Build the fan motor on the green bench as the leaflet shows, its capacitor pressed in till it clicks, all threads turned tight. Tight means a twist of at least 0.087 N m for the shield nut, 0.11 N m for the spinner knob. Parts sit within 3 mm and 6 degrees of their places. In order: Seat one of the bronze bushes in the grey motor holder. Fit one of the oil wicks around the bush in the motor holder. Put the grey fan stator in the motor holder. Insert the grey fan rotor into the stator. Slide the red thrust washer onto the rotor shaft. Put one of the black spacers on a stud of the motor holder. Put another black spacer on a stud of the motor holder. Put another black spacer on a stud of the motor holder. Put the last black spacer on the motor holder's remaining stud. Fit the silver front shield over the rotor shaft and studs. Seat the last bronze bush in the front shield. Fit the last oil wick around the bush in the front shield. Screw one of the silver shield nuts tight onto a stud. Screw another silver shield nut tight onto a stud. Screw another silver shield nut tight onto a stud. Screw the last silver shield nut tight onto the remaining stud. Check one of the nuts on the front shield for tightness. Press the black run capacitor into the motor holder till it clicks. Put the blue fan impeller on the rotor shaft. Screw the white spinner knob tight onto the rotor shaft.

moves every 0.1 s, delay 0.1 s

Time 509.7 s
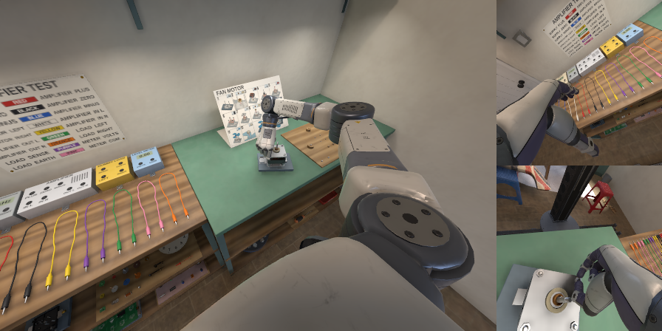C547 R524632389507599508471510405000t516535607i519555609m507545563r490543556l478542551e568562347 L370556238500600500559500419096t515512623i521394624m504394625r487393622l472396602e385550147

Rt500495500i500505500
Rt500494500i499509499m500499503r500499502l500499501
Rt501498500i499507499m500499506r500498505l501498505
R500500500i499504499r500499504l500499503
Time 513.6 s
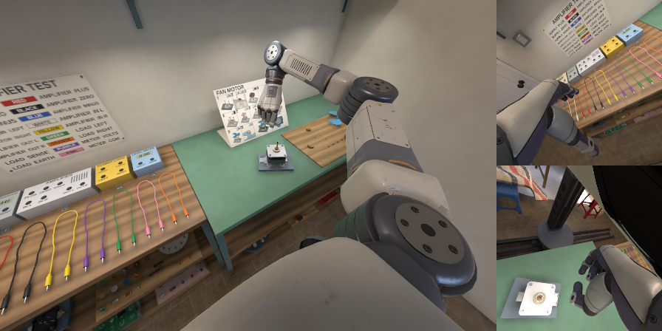C547 R524589389508599508470510405006t517532606i518563608m506543574r490541566l478539559e571547347 L370555238500600500559500419096t515512623i521394624m504394625r487393622l472396602e385550147

R500516500e499513500 L500516500e500515499
R500524500e499523500 L500524500e499525501
R500530501e500528500 L500529500e501528499
R500534501e500530500 L500533500e502529497
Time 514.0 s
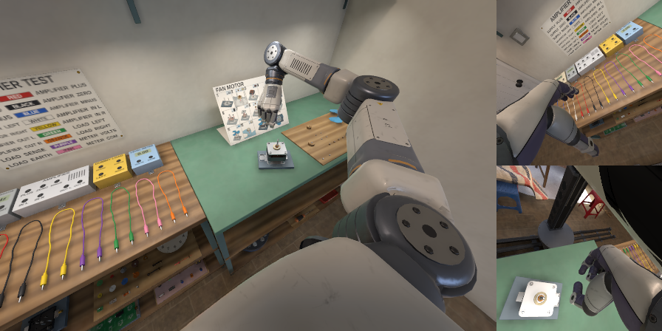C547 R524589389508599508470510405006t517532606i518563608m506543574r490541566l478539559e571547347 L370556238500600500559500419096t515512623i521394624m504394625r487393622l472396602e385550147

R500531500e500528500 L500531500e502527497
R500528500e500527500 L500528500e501527499
R500526500e500527500 L500526500e500526500
R500525500e500526500 L500525500e499526501
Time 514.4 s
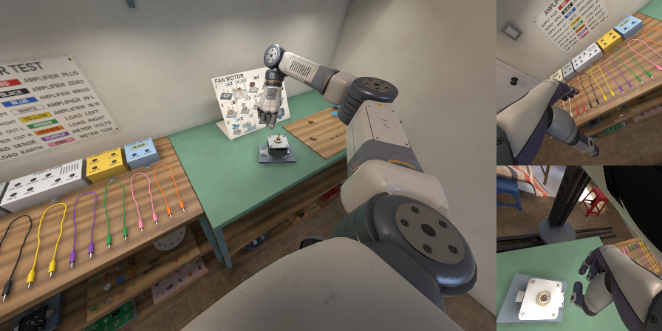C547 R524591389508599508470510405006t517532606i518563608m506543574r490541566l478539559e571547347 L370557238500600500559500419096t515512623i521394624m504394625r487393622l472396602e386550146

R500520500e499524500 L500520500e497525503
R500512500e499516500 L500512500e496517504
R500504500
hold
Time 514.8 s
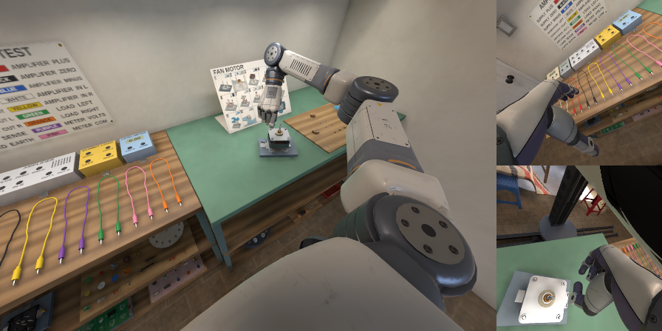C547 R524589390508599508470510405006t517532606i518563608m506543574r490541566l478539559e571547347 L370556238500600500559500419096t515512623i521394624m504394625r487393622l472396602e385550147

hold
hold
hold
hold
B499495500
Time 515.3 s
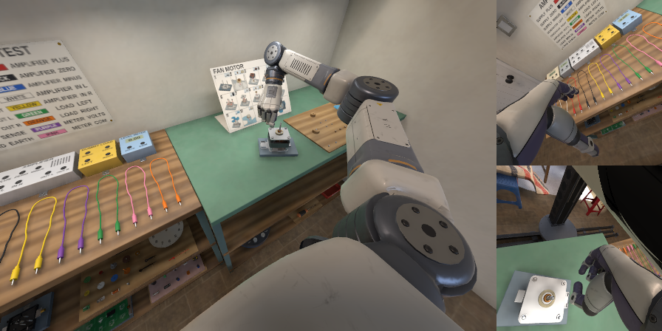C547 R524589390508599508470510405006t517532606i518563608m506543574r490541566l478539559e571547347 L370556238500600500559500419096t515512623i521394624m504394625r487393622l472396602e385550147

B499488500
B499479500
B498471501
B497463501
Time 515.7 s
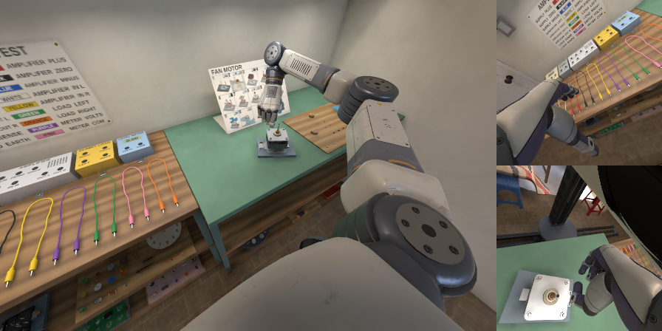C547 R524589390508599508470510405006t517532606i518563608m506543574r490541566l478539559e572547347 L370556238500600500559500419096t515512623i521394624m504394625r487393622l472396602e385550148

B497456501
B496449501
B495443501
B495438501
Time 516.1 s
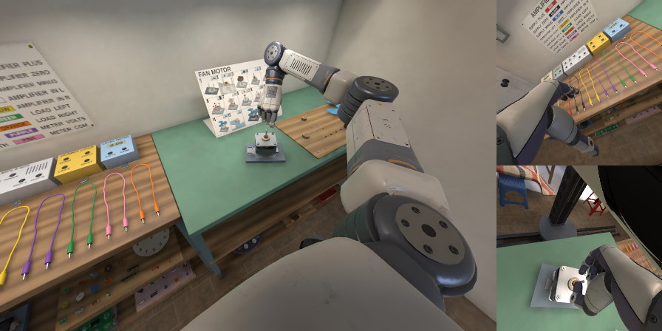C547 R524589390508599508470510405006t517532606i518563608m506543574r490541566l478539559e571547347 L370556238500600500559500419096t515512623i521394624m504394625r487393622l472396602e385550147

B496434501
B495431502
B494428502
B494425502
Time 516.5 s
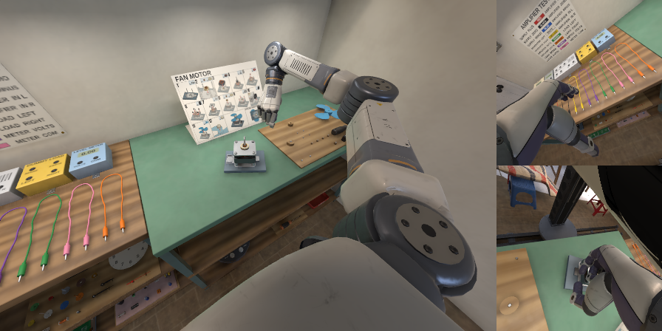C547 R524589389508599508470510405006t517532606i518563608m506543574r490541566l478539559e571547346 L370556238500600500559500419096t515512623i521394624m504394625r487393622l472396602e385550147

B494424501
B494424501
B494426501
B494428502
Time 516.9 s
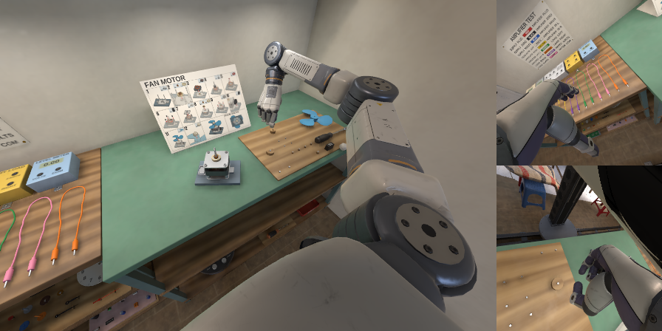C547 R524589389507599508470510405006t517532606i518563608m506543574r490541566l478539559e571547346 L370556238500600500559500419096t515512623i521394624m504394625r487393622l472396602e385550147

B494432502
B495435501
B495439501
B495445501
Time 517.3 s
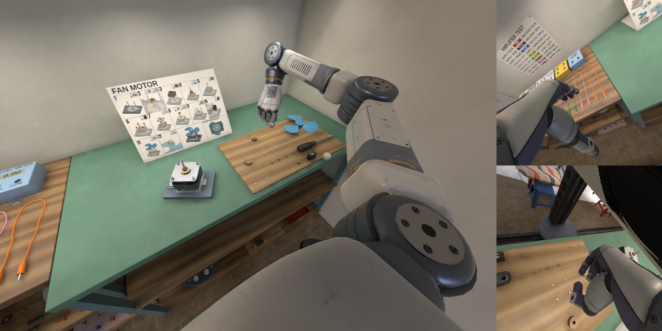C547 R524589390507599508470510405006t517532606i518563608m506543574r490541566l478539559e571547347 L370556238500600500559500419096t515512623i521394624m504394625r487393622l472396602e385550147

B496451501
B497459501
B497466501
B497473501
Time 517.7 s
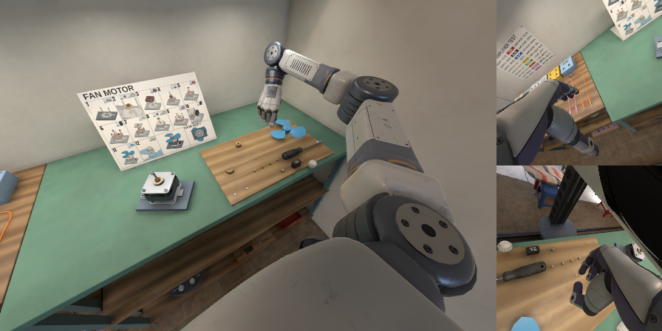C547 R524589389507599508470509405006t517532606i518563608m506543574r490541566l478539559e570547346 L370556238500600500559500419096t515512623i521394624m504394625r487393622l472396602e384550147

B498481500
B499490500
hold
hold
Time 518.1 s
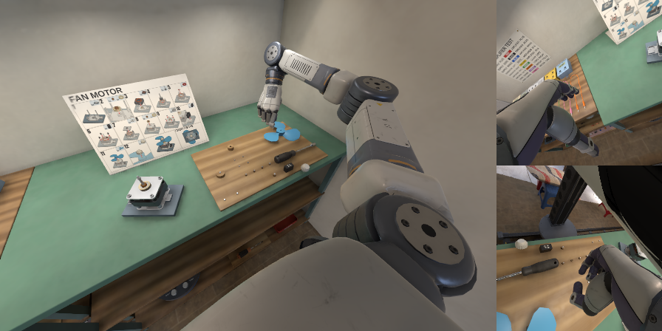C547 R524589389507599508470509405006t517532606i518563608m506543574r490541566l478539559e570547346 L370555238499600500559500419096t515512623i521394624m504394625r487393622l472396602e384550147

hold
hold
hold
hold
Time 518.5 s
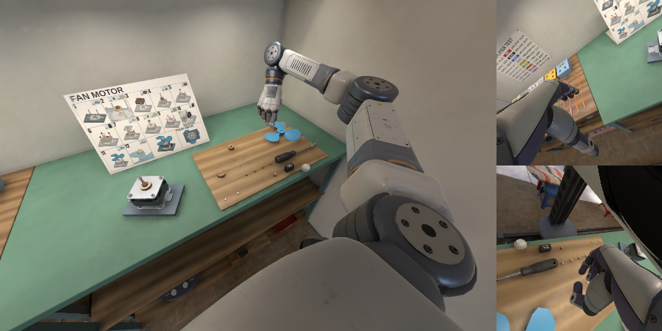C547 R524589390508599508470510405006t517532606i518563608m506543574r490541566l478539559e571547347 L370556238500600500559500419096t515512623i521394624m504394625r487393622l472396602e385550147

hold
hold
Rt501499502i500501502
Rt501492510i498509511
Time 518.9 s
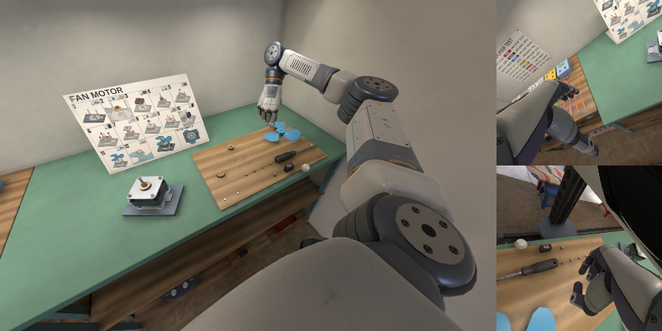C547 R524589390508599508470510405006t517532606i518563608m506543574r490541566l478539559e571547347 L370556238500600500559500419096t515512623i521394624m504394625r487393622l472396602e385550147

Rt501478517i497525517
Rt499465516i497535514
Rt498465508i500530505
Rt498476501i501516499
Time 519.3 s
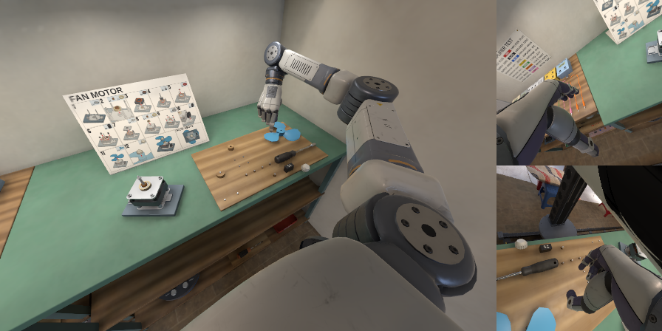C547 R524589390508599508470510405038t518512623i514587626m506543574r490541566l478539559e571547347 L370556238500600500559500419096t515512623i521394624m504394625r487393622l472396602e385550147

Rt498489498i501507498
hold
hold
R500496499500501501500t500513501i500488501
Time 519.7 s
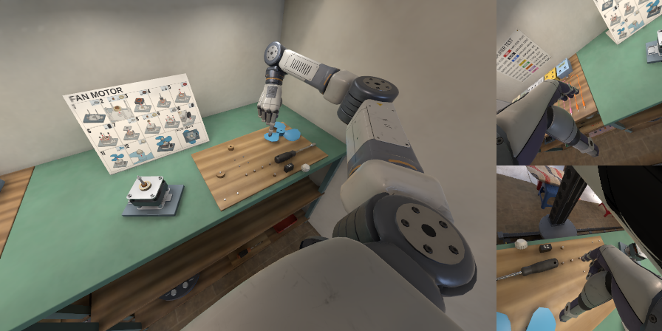C547 R524589389508599508470510405071t515488623i515605624m506543574r490541566l478539559e571547347 L370556238500600500559500419096t515512623i521394624m504394625r487393622l472396602e385550147

R501493498500502502500t500511501i500489501
R505489493501505505500t500514501i500487501
R510490486502509509500t500511500i500488500
R517495477504516514500t500512500i500487500
